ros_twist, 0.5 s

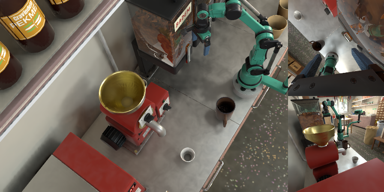R 135 -195 377, 7 2 -100, -47 -88 -5, 76. Camera 729 130 1332, -28 -36 -89, -58 80 -15

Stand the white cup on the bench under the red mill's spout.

twist: {linear: {x: 0.009, y: 0.043, z: 0.005}, angular: {x: -0.29, y: -0.14, z: 0.31}}
gripper: {position: 0.076}
